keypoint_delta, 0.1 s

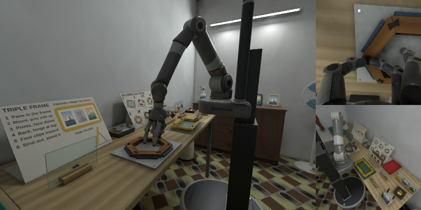R 4 319 830, 0 100 1, -50 0 -86, 5, tips 0 -17 158, 30 95 176, 0 11 160, -30 94 176. Base. Camera 361, 0 16 99, 100 0 0

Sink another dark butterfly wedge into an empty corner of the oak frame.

R500504500497500496502500504t500506497i500500500m500490495r500500500 B500500500
